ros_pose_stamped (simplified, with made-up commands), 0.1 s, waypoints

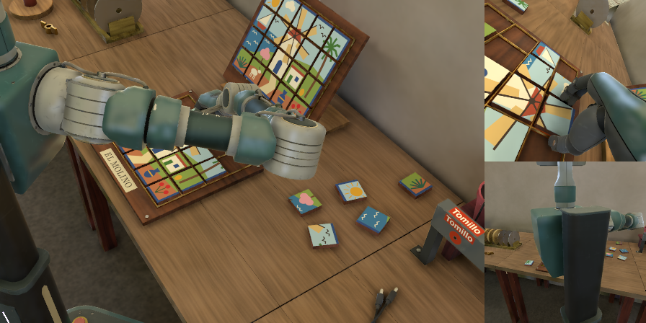R 464 -204 856, 10 12 -99, 65 75 15, 57, tips 14 10 125, 24 82 125, 6 82 125, -10 43 56, -22 42 51. Base. Camera -566 -640 1848, 67 23 -71, 33 -95 1
pose: {position: {x: 0.4636, y: -0.2039, z: 0.8557}, orientation: {x: 0.348, y: 0.935, z: 0.072, w: 0.025}}
gripper: {position: 0.0573}
thumb: {thumb_x: 0.0141, thumb_y: 0.0098, thumb_z: 0.1246}
index: {index_x: 0.0236, index_y: 0.0820, index_z: 0.1253}
middle: {middle_x: 0.0063, middle_y: 0.0822, middle_z: 0.1254}
ring: {ring_x: -0.0104, ring_y: 0.0431, ring_z: 0.0561}
little: {little_x: -0.0220, little_y: 0.0419, little_z: 0.0509}
base: {forward: 0.0000, left: 0.0000, turn_left: 0.000}

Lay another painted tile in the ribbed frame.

pose: {position: {x: 0.4635, y: -0.2037, z: 0.8632}, orientation: {x: 0.348, y: 0.935, z: 0.063, w: 0.020}}
gripper: {position: 0.0719}
thumb: {thumb_x: 0.0151, thumb_y: 0.0030, thumb_z: 0.1246}
index: {index_x: 0.0236, index_y: 0.0900, index_z: 0.1253}
middle: {middle_x: 0.0063, middle_y: 0.0902, middle_z: 0.1254}
ring: {ring_x: -0.0104, ring_y: 0.0421, ring_z: 0.0591}
little: {little_x: -0.0220, little_y: 0.0409, little_z: 0.0539}
base: {forward: 0.0001, left: -0.0004, turn_left: 0.001}
